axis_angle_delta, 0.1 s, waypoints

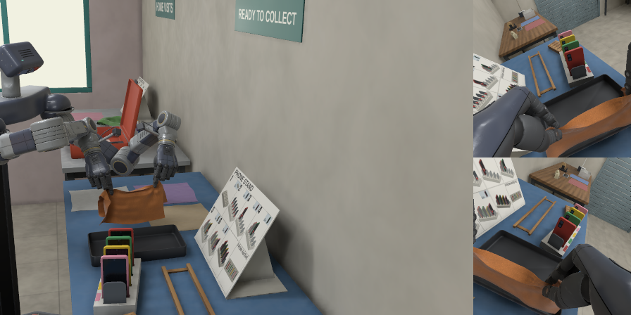R 426 -65 189, 23 14 -96, 51 -86 0, 0, tips 15 38 125, 17 51 126, 6 45 63, -10 43 56, -22 42 51. L 559 15 205, -24 -14 -96, -51 86 0, 0, tips 15 -37 125, 17 -51 126, 7 -45 62, -10 -43 56, -22 -41 51. Base. Camera 1176 -1644 820, -19 94 -28, 98 21 4

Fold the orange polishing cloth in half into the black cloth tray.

right position: 0.7 -1.2 0.0; rotation: 0.97 0.24 0.05 0.6; thumb: 0.5 3.7 -2.0; index: 0.7 -3.5 -2.1; middle: 0.0 -0.1 0.0; ring: 0.1 -0.1 0.0; little: 0.1 -0.1 0.0
left position: 0.6 -1.3 -0.1; thumb: 0.5 -3.8 -1.9; index: 0.7 3.6 -2.2; middle: 0.0 0.0 0.0; ring: 0.0 0.1 0.0; little: 0.1 0.1 0.1
base: 0.0 0.0 0.0
